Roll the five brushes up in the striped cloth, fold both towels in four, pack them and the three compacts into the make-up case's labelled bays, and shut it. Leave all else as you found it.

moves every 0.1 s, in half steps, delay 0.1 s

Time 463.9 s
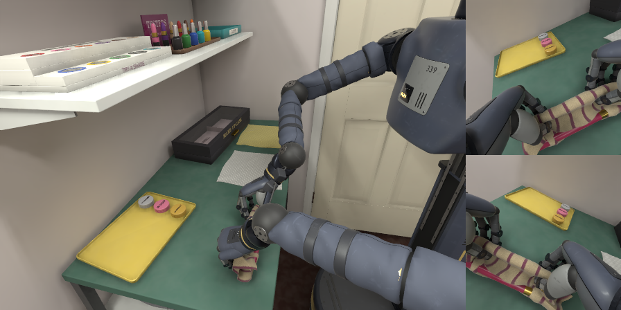C530 R506632386495595471404503529006t517535623i523554627m504559624r487560621l472552610e550565469 L497632358518595525595490471003t516463622i520447626m504444624r487450622l473448610e571568287

Rr500499500 Lt500488497
Rl500499500 Lt500487496i498513495m500503499r500502499
Rr500499500 Lm500503499l500502500
Rr500499500
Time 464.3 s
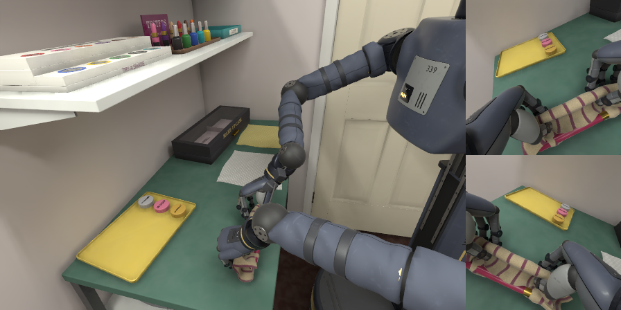C530 R506632386495595471404503529008t517534623i524555627m504559624r487559621l472551610e550565469 L497632358518595525595490471004t516465623i521447626m504445624r487451622l473449610e571568287

Ri496483494 Lt500486496r500501500
Rr500498500 Lt500488497i500512496m500501500
Lt500488496i500511496m500502499
Rt500517495 Lt500486495i499512495m500503499
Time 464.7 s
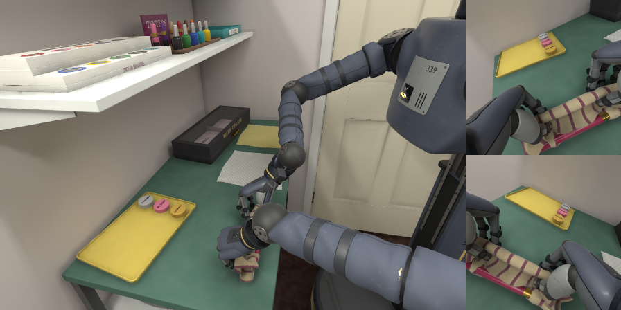C530 R506632386495595471404504529008t517532624i521553627m504558624r487557621l472551610e550565469 L497632358518595525595490471004t516465624i522448626m504445624r487452622l472451610e571568287

Rr500498499 Lt501484495i498513495r500501500
Li498513495
Rm500499499
R500504500
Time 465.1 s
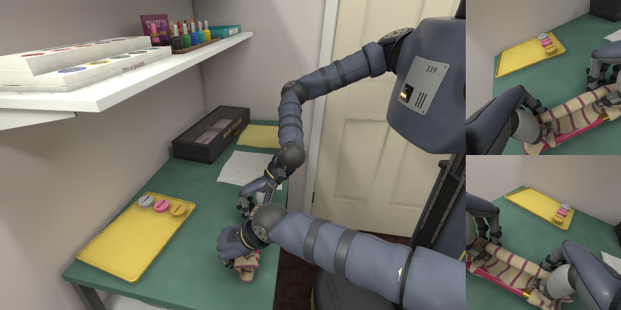C530 R506632386495595471404504529008t517533624i521553626m504557624r487556621l472551610e550565469 L497632358518595525595490471004t516465624i521448626m504445624r487452622l472451610e571568287

Lm500503499
hold
hold
hold
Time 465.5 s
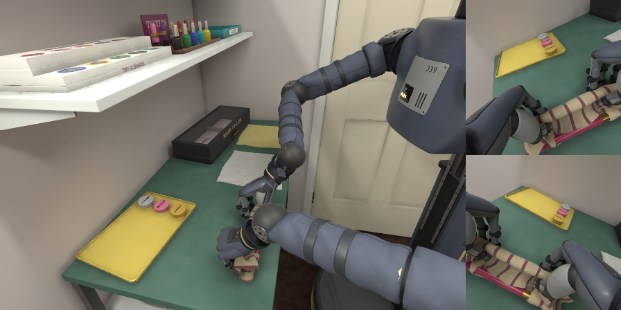C530 R506632386495595471404504529007t517533624i521553626m504557623r487556621l472551610e550565469 L497632358518595525595490471003t516465624i521448626m504445624r487453622l472451610e571568287

hold
hold
Ri499485494 Lm500503499
hold
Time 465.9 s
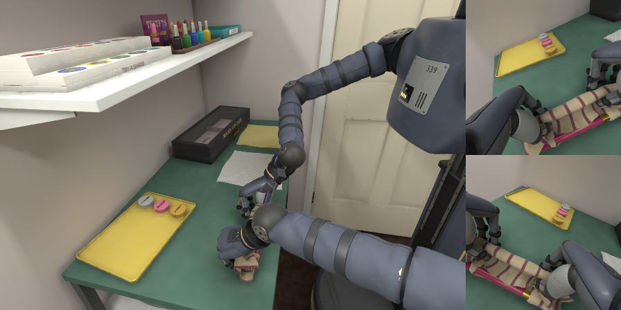C530 R506632386495595471404503529007t517533624i521553626m504557623r487556621l472551610e550565469 L497632358518595525595490471003t516465624i521448626m504445625r487453622l472451610e571568287

Lt500484495
hold
hold
hold
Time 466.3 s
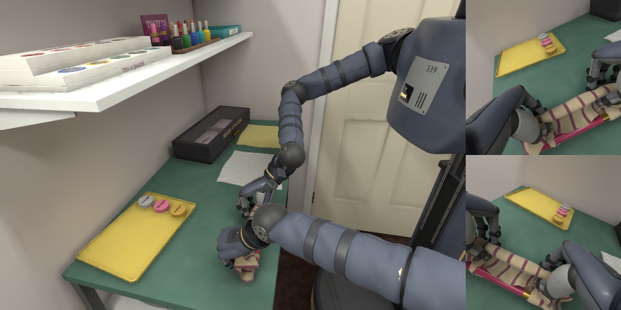C530 R506632386495595471404504529006t517534624i522553626m504557623r487556621l472551610e550565469 L497632358518595525595490471003t516465624i521448626m504446625r487453622l472451610e571568287

hold
hold
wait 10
R497500500501500504500 L503504500500500503500
R497496500501500507500 L501500499501500507500
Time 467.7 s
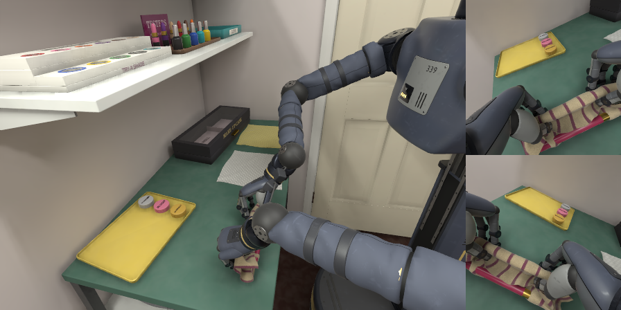C530 R506632386495595471404503529006t517534624i522553626m504557623r487556621l472551610e550565469 L497632358518595525595490471003t516465624i521448626m504446625r487453622l472451610e571568287

R497492500503500508500 L500496500503500508500
R496490501503500511500 L499492501503500511500e507494490
R497486500504500513500 L499488501504500513500i499513495
R499484501504498513500 L499486501504500513500
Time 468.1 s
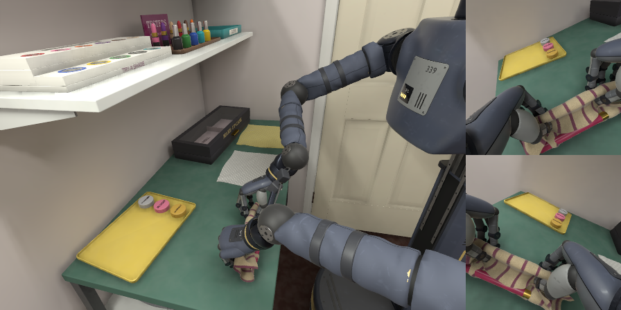C530 R505630386487596474405495529006t517534624i522553626m504557623r487556621l472551610e550565469 L497630358510596527596498471003t516465624i521449626m504447624r487453622l472451610e573567284

R499484501503498514500 L497484500504500513500
R499484501503500514500 L499486501504500516500t501483494i498513495
R499484501503500514500e496492496 L496486501504500516500
R497486500503500514500 L497486500504500513500
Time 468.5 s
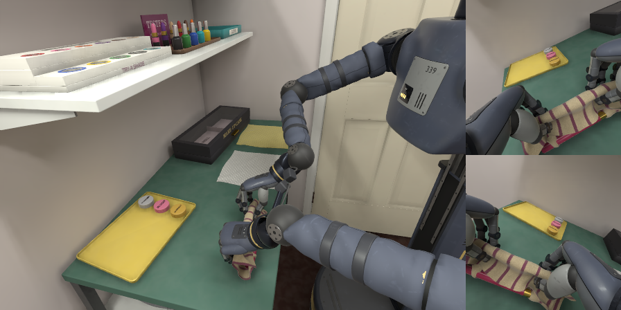C530 R504627386479595476405486529006t517534624i522553626m504557623r487556621l472551610e550565469 L496628358501595530596508472003t516465624i521449626m504447624r487453622l472451610e575567283

R499486501504500513500 L497486500504502513500
R499486501504500513500 L499486501504502513500
R497486503504500513500 L499486501504500513500
R499488501503498511500 L499488501503500511500
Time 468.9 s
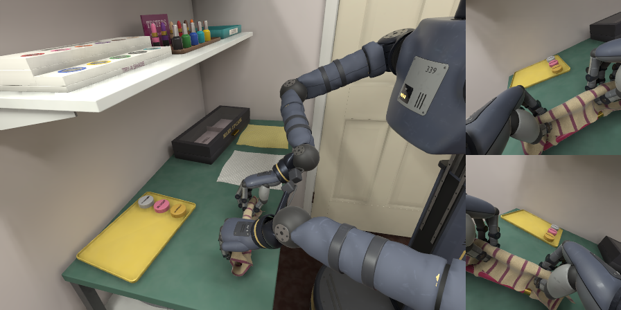C530 R503623387469593479407475528005t517534624i522553626m504557623r487556621l472551610e549564467 L495624359491594533594519472002t515465624i520449626m504448624r487453622l472451610e579568281

R499490501503498511500 L499490501503500508500
R499492501503500508500 L499492501501500507500
hold
L500498500
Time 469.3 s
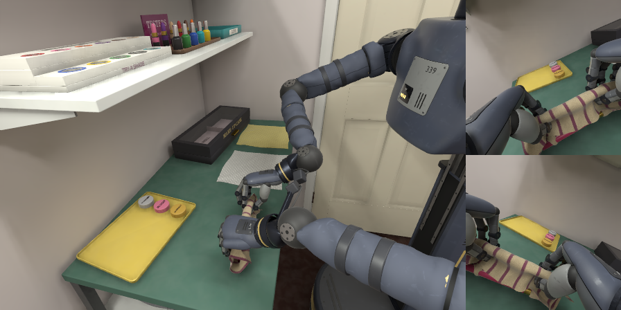C530 R503622387463591481409469527004t517535624i521551626m504557623r487556621l472551610e549564467 L494622359486593534593524472001t515465624i520450626m504448624r487453622l472451610e580569281

hold
hold
hold
hold
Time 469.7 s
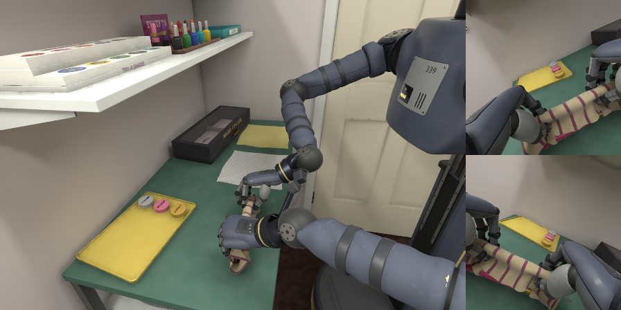C530 R503622387463591481409469527004t517535624i521551626m504557623r487556621l472551610e549564467 L494622359486593535593524472001t515464624i520449626m504448624r487453622l472451610e580569280

hold
hold
hold
hold
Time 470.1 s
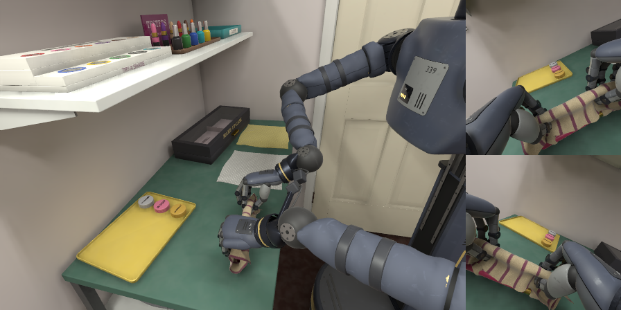C530 R503622387463591481409469528004t517535624i521551626m504557623r487556621l472551610e549564467 L494622359486593535593524472001t515464624i520449626m504448624r487453622l472451610e580569280

hold
hold
hold
hold
hold
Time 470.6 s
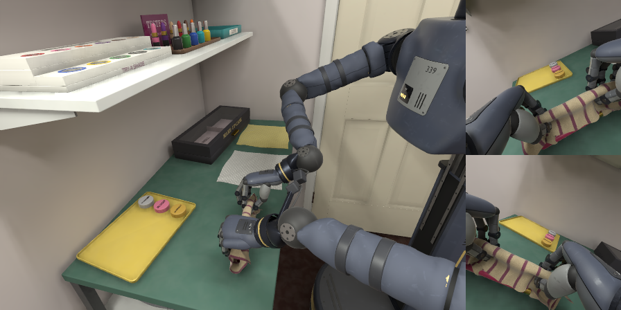C530 R503622387463591481409469528004t517535624i521551626m504557623r487556621l472551610e549564467 L494622359486593535593524472001t515464624i520449626m504448624r487453622l472451610e580569280

hold
hold
hold
hold
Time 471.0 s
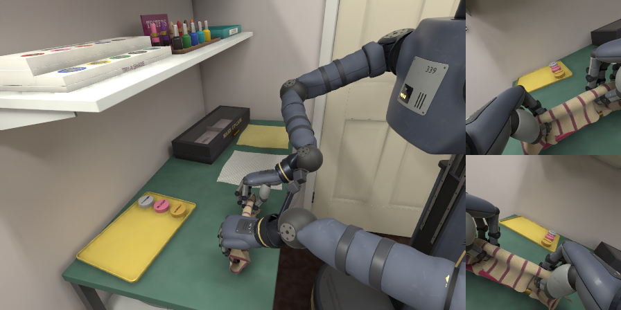C530 R503622387463591481409469528004t517535624i521551626m504557623r487556621l472551610e549564467 L494622359486593535593524472001t515464624i520449626m504448624r487453622l472451610e580569280

hold
hold
hold
hold
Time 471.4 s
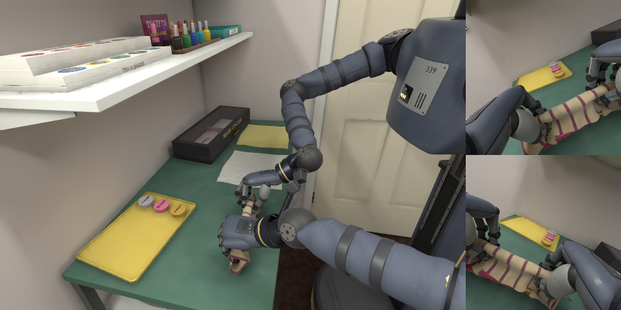C530 R503622387463591481409469528004t517535624i521551626m504557623r487556621l472551610e549564467 L494622359486593535593524472001t515464624i520449626m504448624r487453622l472451610e580569280

hold
hold
hold
hold
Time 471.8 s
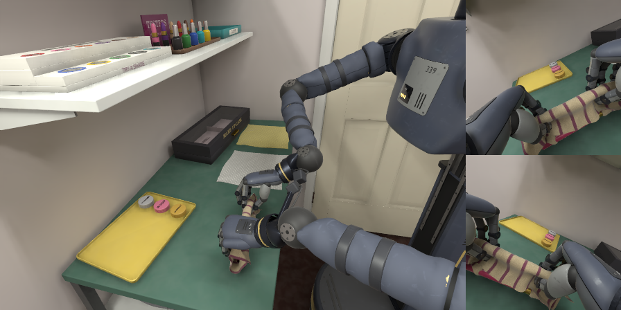C530 R503622387463591481409469528004t517535624i521551626m504557623r487556621l472551610e549564467 L494622359486593535593524472001t515464624i520449626m504448624r487453622l472451610e580569280

hold
hold
hold
hold
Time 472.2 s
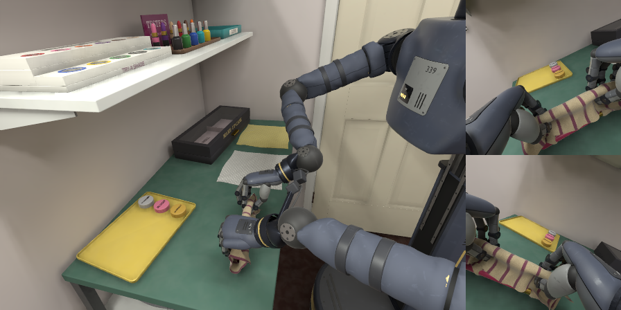C530 R503622387463591481409469528004t517535624i521551626m504557623r487556621l472551610e549564467 L494622359486593535593524472001t515464624i520449626m504448624r487453622l472451610e580569280

hold
hold
hold
hold
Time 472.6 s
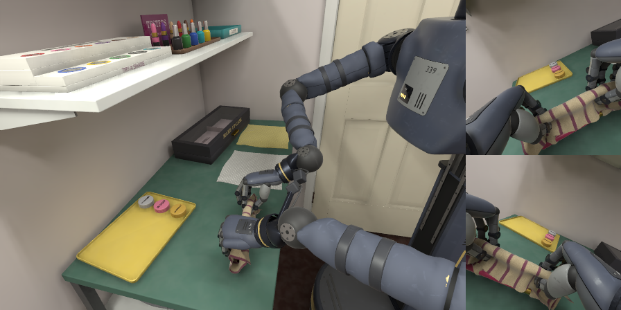C530 R503622387463591481409469528004t517535624i521551626m504557623r487556621l472551610e549564467 L494622359486593535593524472001t515464624i520449626m504448624r487453622l472451610e580569280

hold
R493498513499500496500 L493498513499500496500
R485496524497500492500 L485498524497500492500
R478496531497500489500e499482533 L479496530497500489500
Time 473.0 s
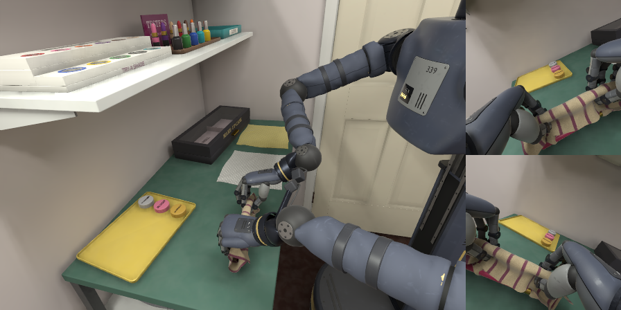C530 R502622388465592480408471528004t517535624i521551626m504557623r487556621l472551610e549563468 L493622360488593534593522472001t515464624i520449626m504448624r487453622l472451610e579569281

R480498531497498489500e499480530 L479496530497500489500
R480496528497498489500e500482531 L480496528497500489500
R482496527494500489500e502486530 L482496527496500490500
R480496528494500489500 L480496528496500490500
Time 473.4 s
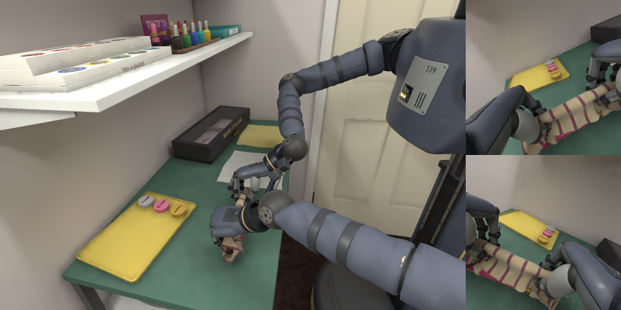C530 R498621395473594478406480528004t517535624i521551626m504557623r487556621l472551610e549560474 L489622367496595532595514472001t515464624i520449626m504448624r487453622l472451610e572570287

R479496530497500489500 L479498530497502489500
R479502527497500486500 L479502527496500484500
R479508524494500483500 L479508524494500483500
R477510523494498483500 L477510523494500483500
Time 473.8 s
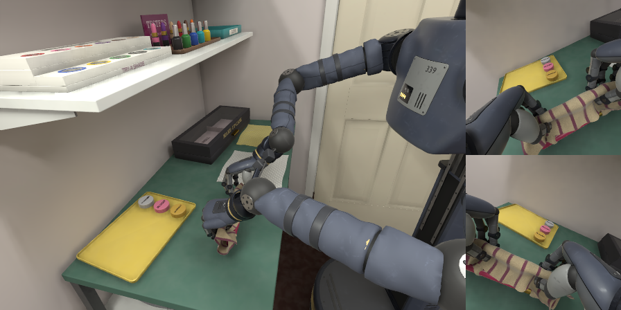C530 R493621400482595475405490529004t517535624i521551626m504557623r487556621l472551610e550557479 L485622372505596529596503472001t515464624i520449626m504448624r487453622l472451610e564570294

R476510524496498482500 L477510523494500483500
R477510523496500482500 L477510523494500483500
R479510521494500483500 L479512521494500483500
R483510517494500483500 L482512516494500483500
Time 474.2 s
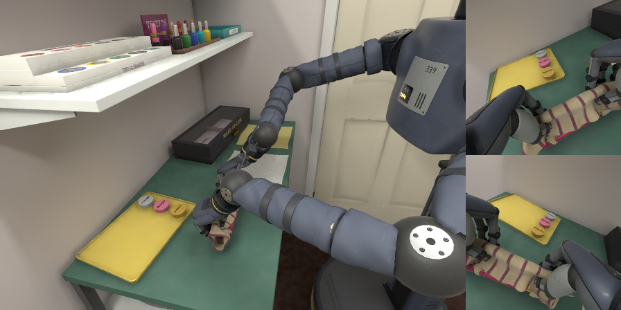C530 R489624405495596471404504529004t517535624i521551626m504557623r487556621l472551610e550556482 L481625377518595525595490472001t515464624i520450626m504448624r487453622l472451610e557569303

R486512511496500484500 L487512510496500484500
R487512507497500486500e496492493 L489512506494500486500
R489512506497500486500 L487512504494500486500
R486512506496500484500 L487512504494500486500
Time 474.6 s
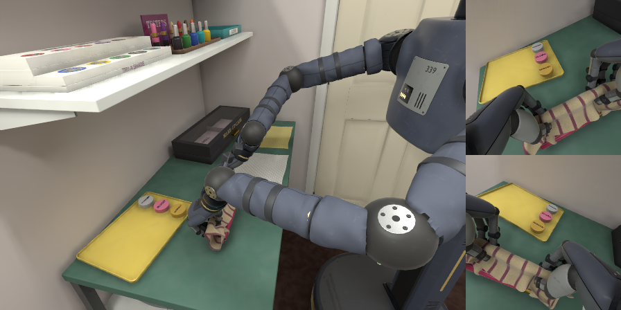C530 R486627407507594468406517528004t517535624i521551626m504557623r487556621l472551610e549555481 L478628379530593522593476472000t515464624i520450625m504448624r487453622l472451610e550568314

R489514506494500486500 L489512506494500486500
R489512506494500489500 L489510506496500487500
R490508504497500492500 L490510504499500490500
R492508503497500492500 L490510504497500492500
